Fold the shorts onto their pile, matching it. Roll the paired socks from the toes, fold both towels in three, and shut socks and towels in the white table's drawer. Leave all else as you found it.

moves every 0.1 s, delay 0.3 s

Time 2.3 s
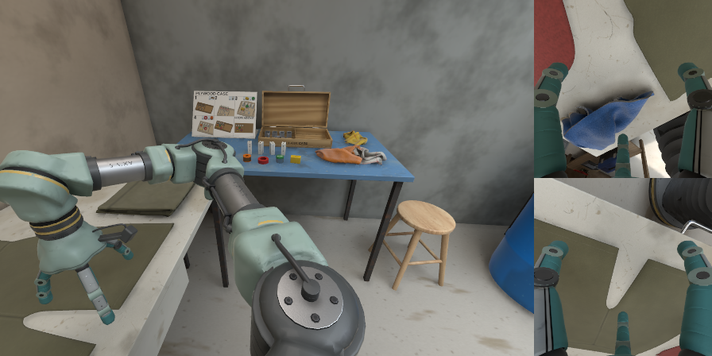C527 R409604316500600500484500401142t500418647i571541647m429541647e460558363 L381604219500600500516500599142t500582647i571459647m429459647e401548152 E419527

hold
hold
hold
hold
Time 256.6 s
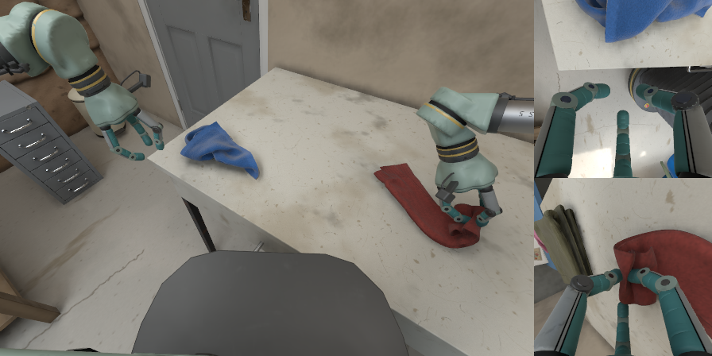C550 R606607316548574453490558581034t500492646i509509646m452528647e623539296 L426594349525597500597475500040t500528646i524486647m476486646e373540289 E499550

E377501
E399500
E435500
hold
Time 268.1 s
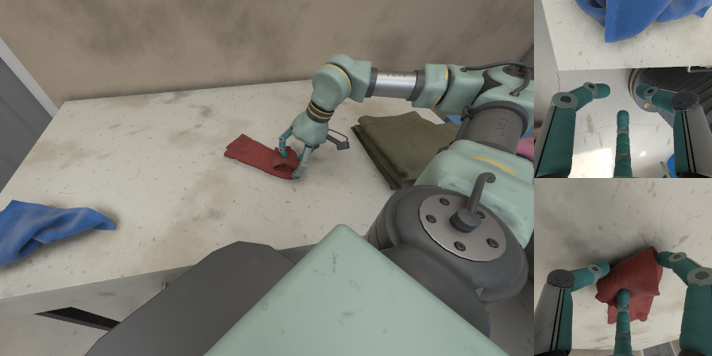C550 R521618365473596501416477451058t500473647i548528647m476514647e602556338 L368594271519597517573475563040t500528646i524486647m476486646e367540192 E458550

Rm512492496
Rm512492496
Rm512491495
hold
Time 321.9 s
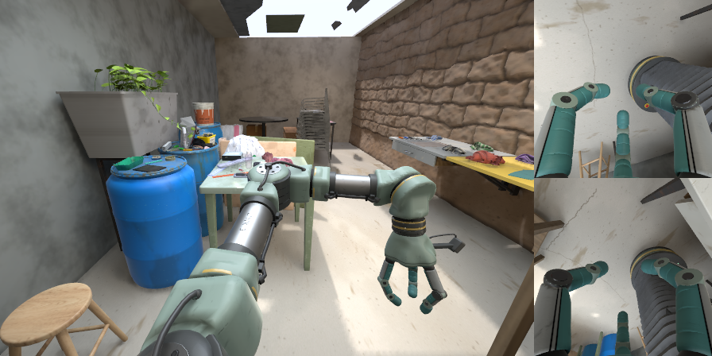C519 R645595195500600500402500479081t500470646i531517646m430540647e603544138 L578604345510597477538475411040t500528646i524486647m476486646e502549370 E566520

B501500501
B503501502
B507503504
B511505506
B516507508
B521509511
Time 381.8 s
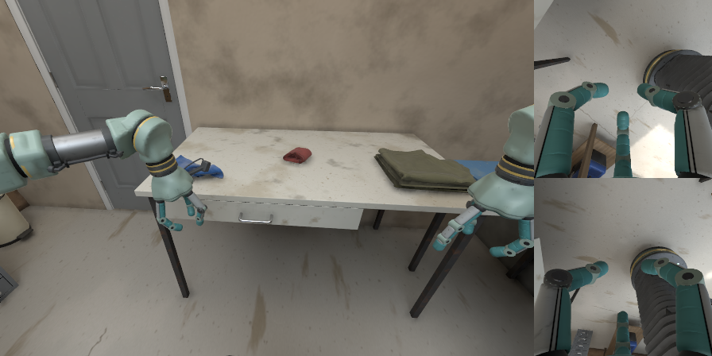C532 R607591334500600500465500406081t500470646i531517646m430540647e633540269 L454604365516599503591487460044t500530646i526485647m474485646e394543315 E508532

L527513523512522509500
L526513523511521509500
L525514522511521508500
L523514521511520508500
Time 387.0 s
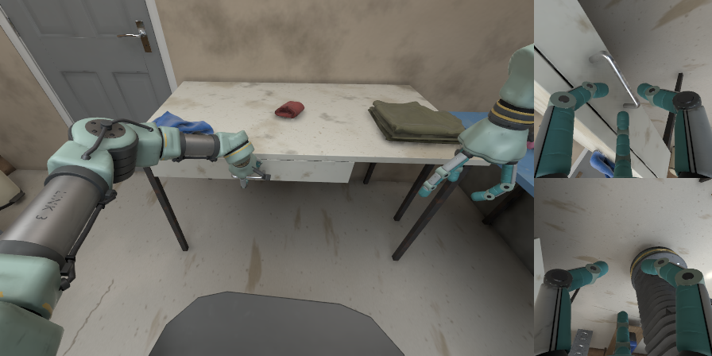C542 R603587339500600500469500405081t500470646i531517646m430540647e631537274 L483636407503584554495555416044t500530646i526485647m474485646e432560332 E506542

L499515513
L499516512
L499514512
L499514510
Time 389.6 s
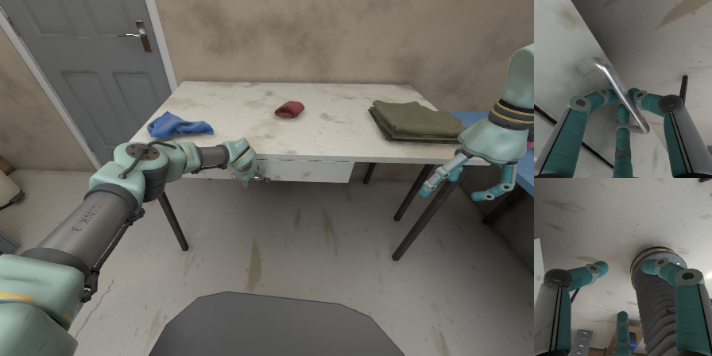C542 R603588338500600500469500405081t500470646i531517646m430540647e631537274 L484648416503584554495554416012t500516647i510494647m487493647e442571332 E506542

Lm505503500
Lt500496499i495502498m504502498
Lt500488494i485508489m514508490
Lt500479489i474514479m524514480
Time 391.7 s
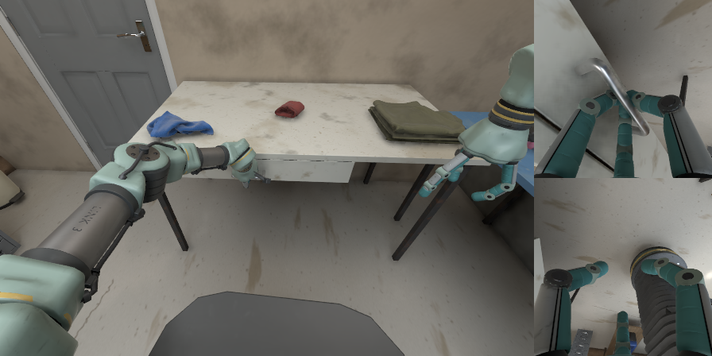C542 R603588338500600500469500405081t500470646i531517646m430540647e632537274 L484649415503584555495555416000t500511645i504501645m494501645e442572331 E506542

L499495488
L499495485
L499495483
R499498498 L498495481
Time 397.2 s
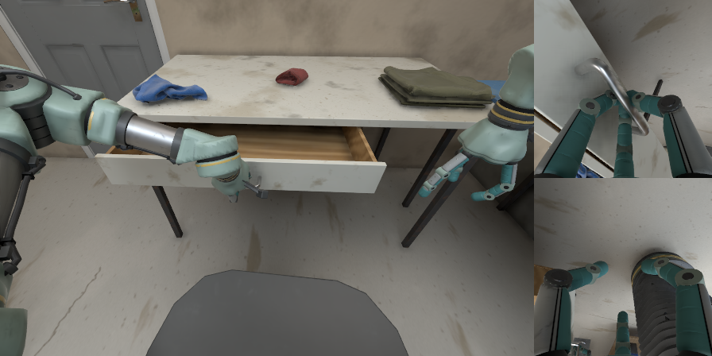C542 R603587338500600500469500405081t500470646i531517646m430540647e632538274 L481611366503584555495555417000t500511645i504501645m494500645e414536324 E506542

R499517498e499519503 Le498507495
R499514498e499516502
R500512499e498513504
R499508499e499511502 L500496496
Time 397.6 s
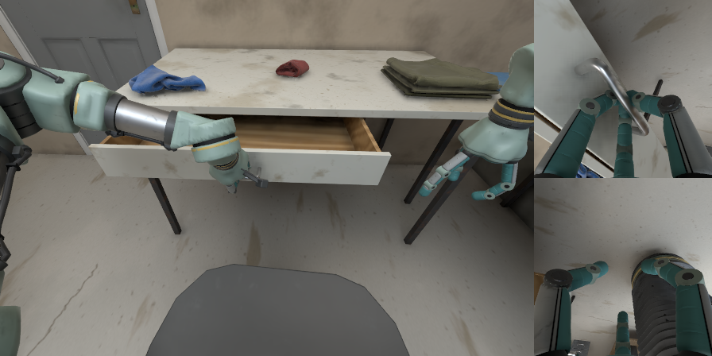C542 R603587339500600500469500405081t500470646i531517646m430540647e632537274 L481603366503584555495555416000t500511645i504501645m494500645e414531322 E506542

R499505499
hold
hold
hold
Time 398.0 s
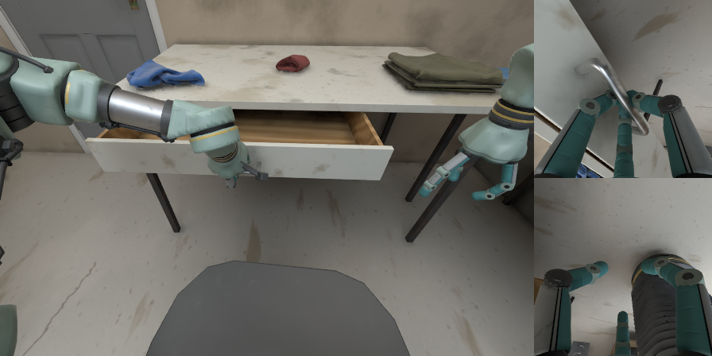C542 R603587339500600500469500405081t500470646i531517646m430540647e632537274 L481600366503584555496555416000t500511645i504501645m494500645e413528321 E506542

L499496494
L499496490
L499496485
L499496482
L499496479
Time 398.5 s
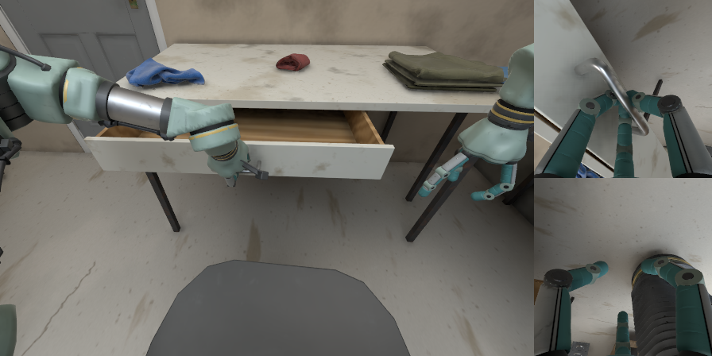C542 R603588339500600500469500405081t500470646i531517646m430540647e632537274 L481599366503584555495555416000t500511645i504501645m494500645e413528321 E506542

L499496477
L498496474
L498496472
L498496471
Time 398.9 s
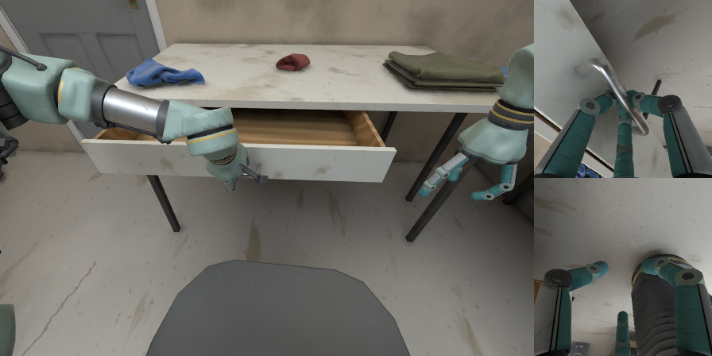C542 R603588339500600500469500405081t500470646i531517646m430540647e632537274 L481599362503584555496555417000t500511645i504501645m494500645e413527321 E506542

L498496470
L498496470
L498496469
L498496470499501500500
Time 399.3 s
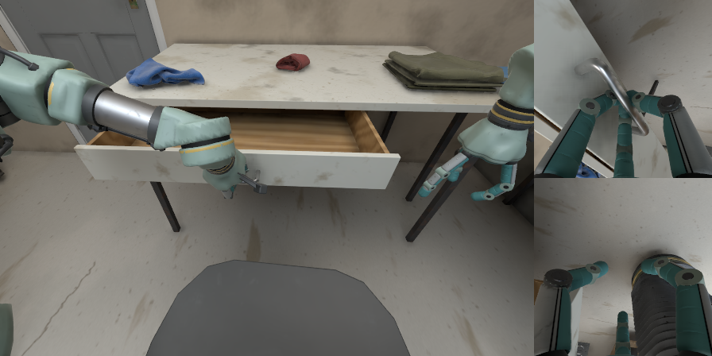C542 R603588339500600500469500405081t500470646i531517646m430540647e632537274 L480599356503584555496555417000t500511645i504501645m494500645e412526320 E506542

L498496471
L499496473
L499496474
L499496476
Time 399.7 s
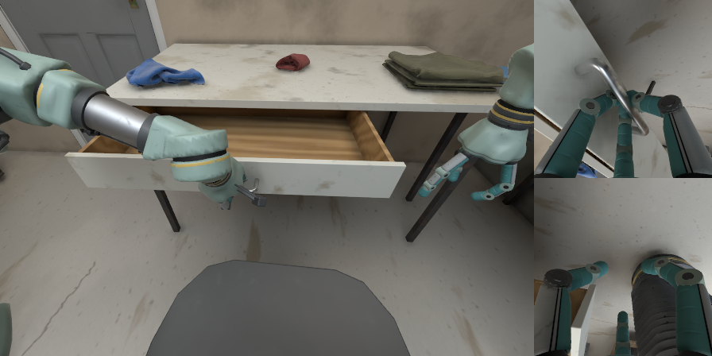C542 R603588339500600500469500405081t500470646i531517646m430540647e632537274 L480599347503584555495555417000t500511645i504501645m494500645e413524319 E506542

L499496478
R500499499 L499496482
L499496485
hold
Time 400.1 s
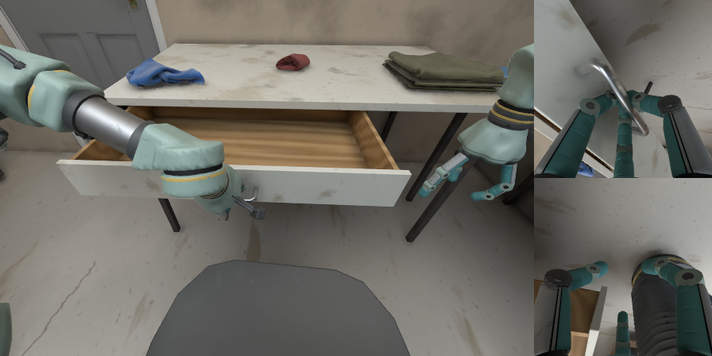C542 R603588339500600500469500405081t500470646i531517646m430540647e632537274 L480599340503584555495555416000t500511645i504501645m494500645e414523319 E506542

hold
hold
hold
L500496502
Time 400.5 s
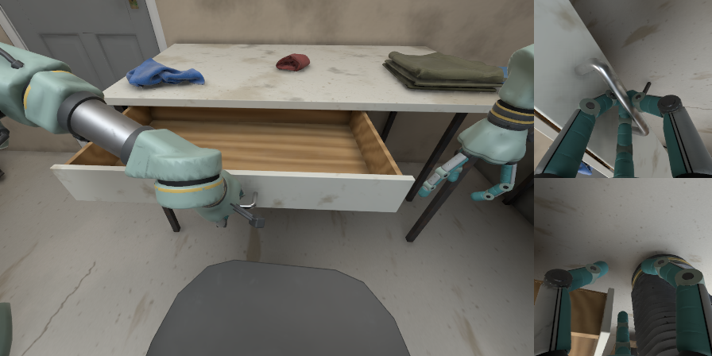C542 R603588339500600500469500405081t500470646i531517646m430540647e632537274 L479599337503584555495555416000t500511645i504501645m494500645e414523320 E506542

L500496509
L500496516
L501496523
L501496528
L501496531
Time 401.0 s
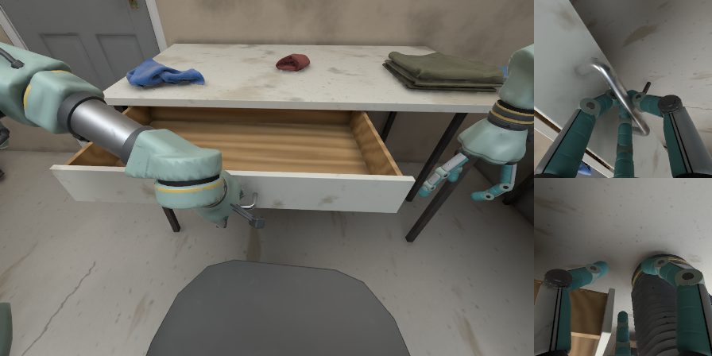C542 R603588339500600500469500405081t500470646i531517646m430540647e632537275 L479599338503584554495554416000t500512645i504502645m494501644e414523320 E506542

L501496533
L501496535
L501496537
L501496538
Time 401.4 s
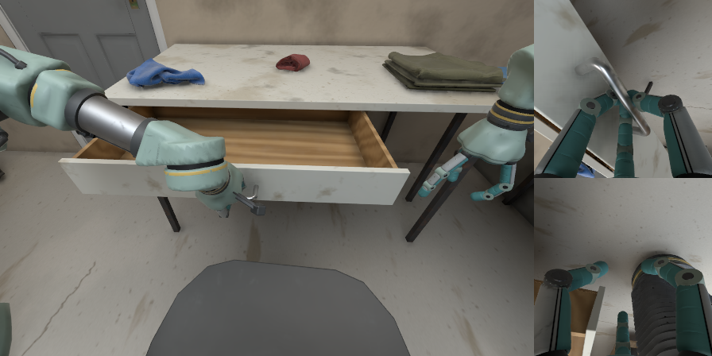C542 R603588339500600500469500405081t500470646i531517646m430540647e632537275 L480599346503584554495554416000t500512645i504502645m494501644e413525320 E506542

L501496539
L502496540
L502496541
L502496542
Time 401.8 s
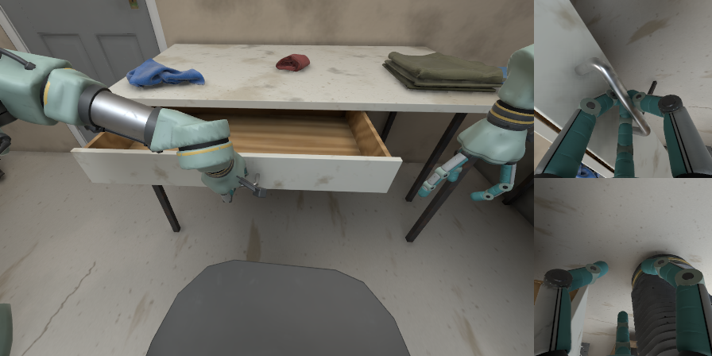C542 R603588339500600500469500405081t500470646i531517646m430540647e632537275 L480599357503584554495554416000t500512645i504502645m494501644e412527321 E506542

L502496543
L501495543
L501495542
L501495542
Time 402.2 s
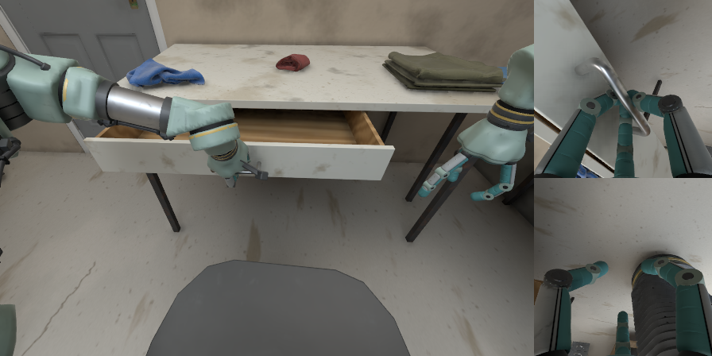C542 R603588339500600500469500405081t500470646i531517646m430540647e632537275 L481599369503584554495554416000t500512645i504502645m494501644e414529322 E506542

L501495541
L501495540
L501495538
L501495537
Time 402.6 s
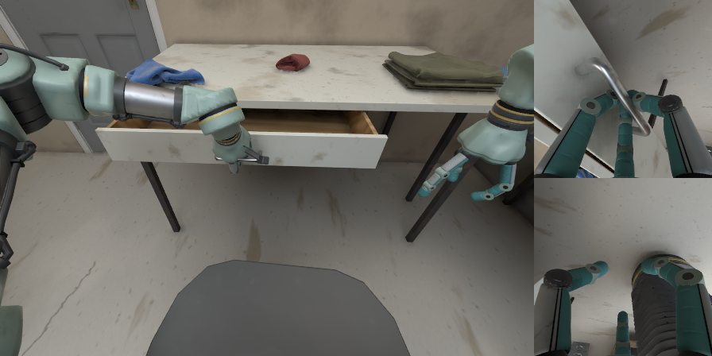C542 R603588339500600500469500405081t500470646i531517646m430540647e632537275 L482599382503584554495554416000t500512645i504502645m494502644e418531324 E506542

L501495535
L501495534
L501495531
L501495529
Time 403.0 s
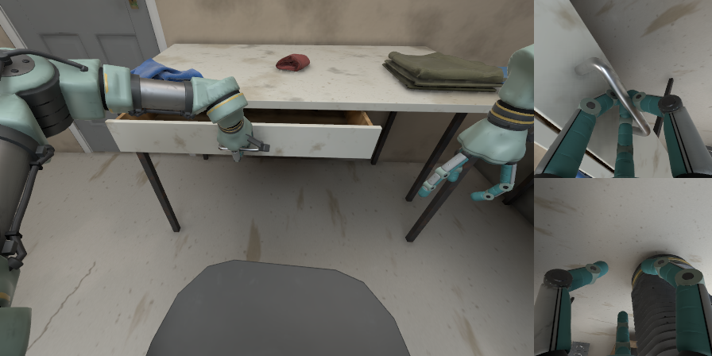C542 R603588339500600500469500405081t500470646i531517646m430540647e632537275 L483599393503584554495554416000t500512645i504502645m494502644e422534326 E506542

L501495525
L500495523
L500495520
L500495518
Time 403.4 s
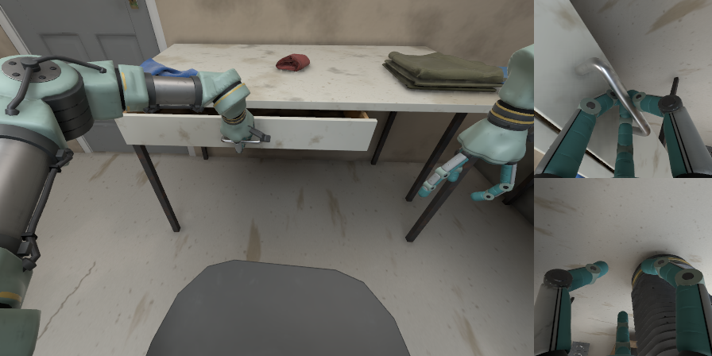C542 R603588339500600500469500405081t500470646i531517646m430540647e632537274 L483599403503584554495554416000t500512645i504502645m494502644e427536328 E506542

L500495517
L500495516
L500495515
L500495513
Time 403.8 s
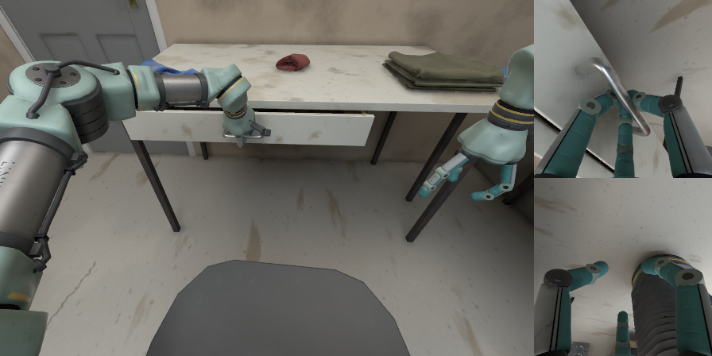C542 R603588339500600500469500405081t500470646i531517646m430540647e632537274 L483599408503584554495554416000t500512645i504502645m494502644e430538329 E506542

L500495510
L500495507
L499495505
hold
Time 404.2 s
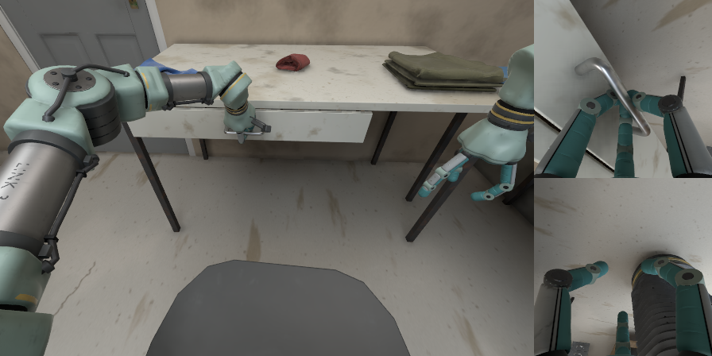C542 R603588339500600500469500405081t500470646i531517646m430540647e632537274 L484599414503584554495554416000t500512645i504502645m494502644e434540330 E506542

hold
hold
hold
Lt500480487i473512476m526511478
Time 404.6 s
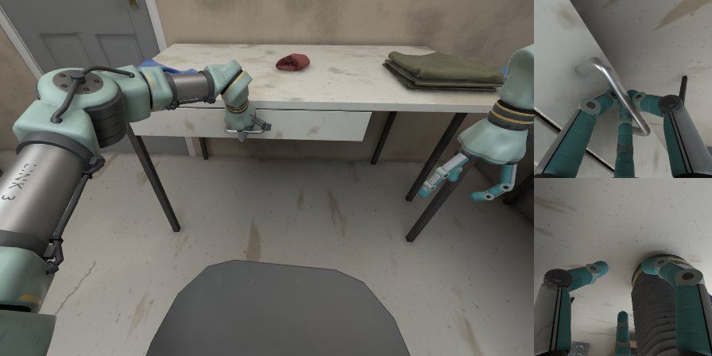C542 R603588339500600500469500405081t500470646i531517646m430540647e632537274 L484599415503584554495554416000t500512645i504502645m494502644e435540330 E506542

Lt500495495i491501491m509501492
Lt500512501i514488500m487489501
Lt500518502i522483502m479484503
Lt500518502i521484504m480485504
Lt500511501i514491502
L500502498t500503500m495496500
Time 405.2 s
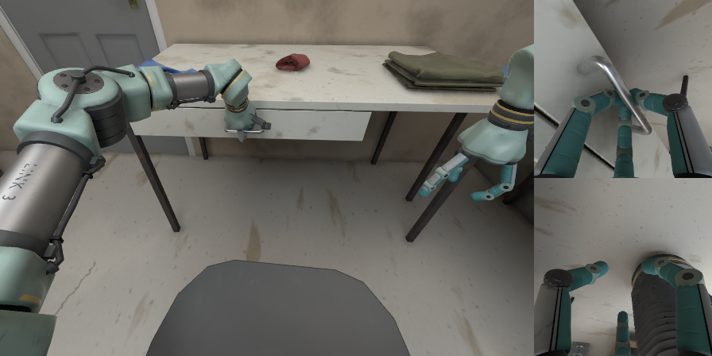C542 R603588339500600500469500405081t500470646i531517646m430540647e632537274 L484598416503584555495555417020t500523646i513494644m485494645e435540331 E506542

Lt500499500
Lt500498500
hold
hold
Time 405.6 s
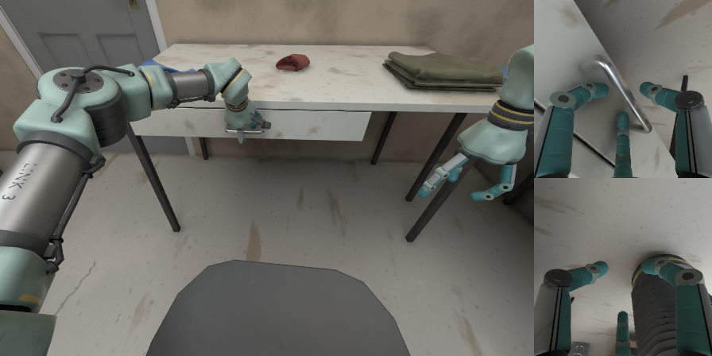C542 R603588339500600500469500405081t500470646i531517646m430540647e632537275 L484598416503584554495554416047t500533647i527485647m473485647e435540331 E506542

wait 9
L499497498
L499494496
L498490493
L498484490
L498480487
L498475484
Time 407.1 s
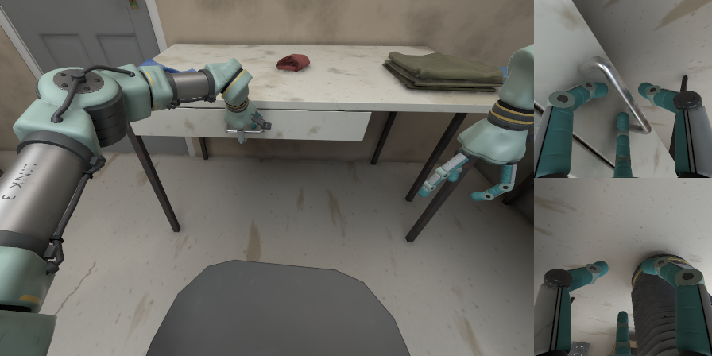C542 R603588339500600500469500405081t500470646i531517646m430540647e631537275 L484598415503584554495554416047t500531647i527485646m473485646e435539330 E506542

L498474483
L498473483
L499476484
L499480486
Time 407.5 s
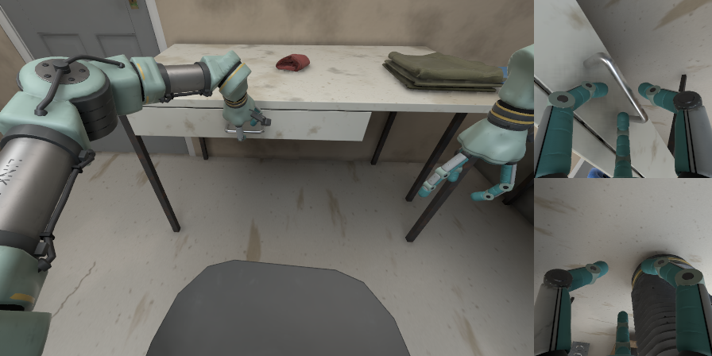C542 R603588339500600500469500405081t500470646i531517646m430540647e631537275 L483592412503584554495554416047t500531647i527485646m473485646e432534329 E506542

L499485489
hold
hold
hold
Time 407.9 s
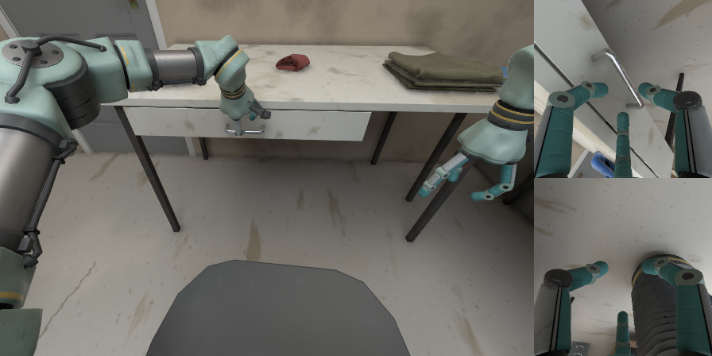C542 R603588339500600500469500405081t500470646i531517646m430540647e632537275 L483585407503584554495554416047t500531647i527485646m473485646e429529327 E506542

L499498499
hold
hold
R499497499 L499497499
R499493499e498496502 L499494499e501500502
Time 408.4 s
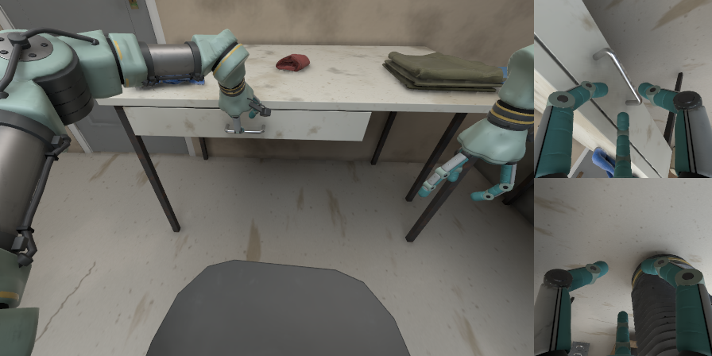C542 R603588339500600500469500405081t500470646i531517646m430540647e631537275 L483584406503584554495554416047t500531647i527485646m473485646e429528327 E506542

R499487499e498490502 L499488499e501494502
R499480499e499482503 L499481499e501486502
R499473499e499475503 L499474499e502478501
R499467499e498470503 L499467499e502472501
R499462499e498466503 L499462499e503468500
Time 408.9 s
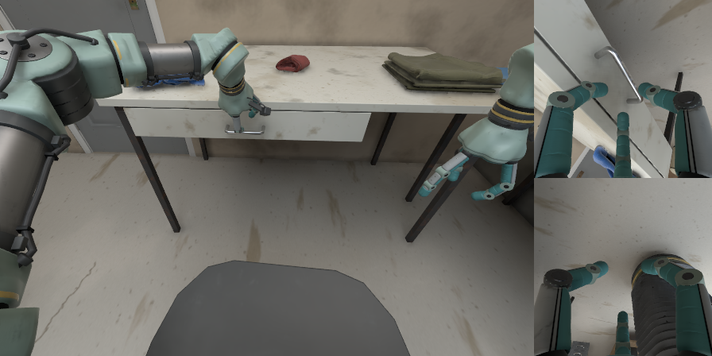C542 R603587339500600500469500405081t500470646i531517646m430540647e631537275 L483583406503584554495554416047t500531647i527485646m473485646e429529327 E506542

R499461499e498466503 L499461499e503467500
R499463499e498467503 L499463499e503469501
R499466499e498469503 L499467499e502471501
R499468499e498469503 L499468499e502472501
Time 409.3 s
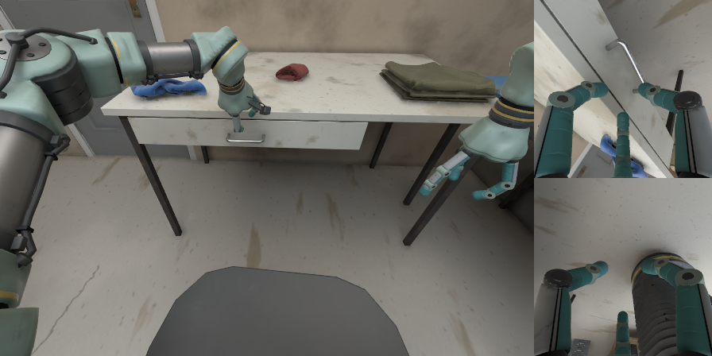C542 R603586339500600500469500405081t500470646i531517646m430540647e631536275 L483582406503584554495554416047t500531647i527485646m473485646e429528326 E506542

R499469499e498471503 L499470499e502473501
R499469499e498471503 L499469499e502473501
R499470499e499472503 L499471499e502474501
R499470499e499471503 L499470499e502473501
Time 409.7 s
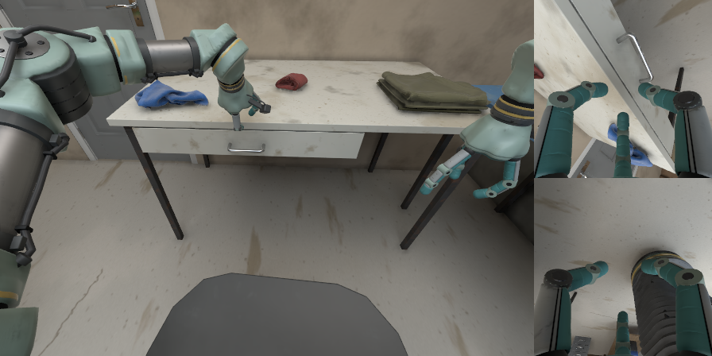C542 R603586339500600500469500405081t500470646i531517646m430540647e631536274 L483582406503584554495554416047t500531647i527485646m473485646e429528326 E506542

R499469499e498470503 L499469499e502472501
R499469499e498470503 L499469499e502472501
R499469499e498471503 L499469499e502473501
R499470499e498472503 L499470499e502474501
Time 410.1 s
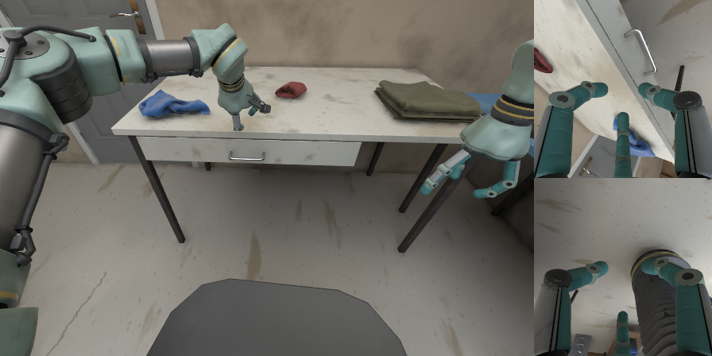C542 R603586339500600500469500405081t500470646i531517646m430540647e631536274 L483582406503584554495554416047t500531647i527485646m473485646e429528326 E506542

R499471499e498473503 L499471499e502475502
R499470499e498472503 L499470499e502474501
R499471499e498472503 L499471499e502474502
R499474499e499474503 L499474498e502475502
